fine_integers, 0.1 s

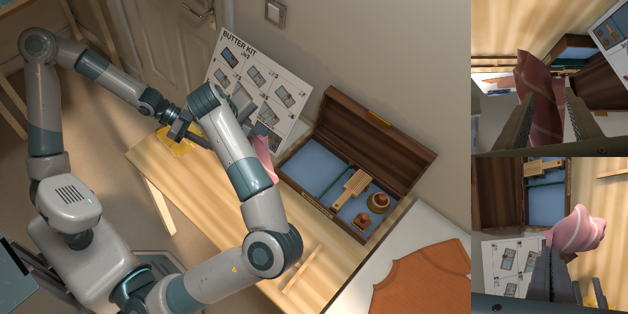R 561 -137 360, 49 -9 -87, -85 14 -50, 2. L 546 -19 194, 37 -83 -42, 91 42 -1, 46. Base. Camera 98 -557 1259, 36 38 -85, 71 -71 -2
56142,-13698,36046,-17788,20972,-5666,190,54595,-1875,19443,11202,17600,-7308,4605,0,0,0

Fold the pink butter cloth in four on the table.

56143,-13806,36028,-17777,20964,-5663,0,57626,-5958,17016,10693,18092,-6600,4658,3,-12,1
